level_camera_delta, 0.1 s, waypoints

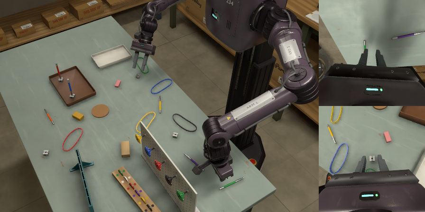R -116 1134 1325, -26 77 -59, -91 0 40, 34. L 210 1128 707, 16 98 13, -41 -5 91, 23. Base. Camera 1191, -1 73 68, 100 1 0

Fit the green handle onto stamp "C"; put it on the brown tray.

R500500501500499500500 L516517481497495492500 B501500500
